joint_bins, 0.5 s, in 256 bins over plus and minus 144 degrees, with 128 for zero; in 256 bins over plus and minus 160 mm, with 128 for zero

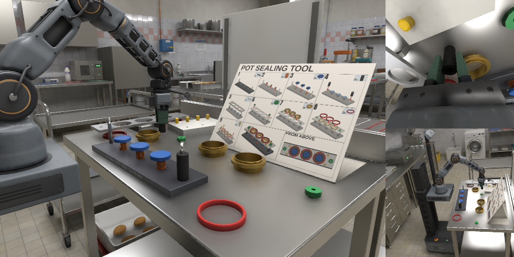R joints -11 36 93 0 51 31, 546 97 60, -1 0 -100, -33 -94 0, 25. Torso joints 519. Base. Camera 24 -754 273, 60 76 -24, 78 -62 -1

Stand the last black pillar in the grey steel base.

128 114 141 128 129 128 42 128 128 128 128
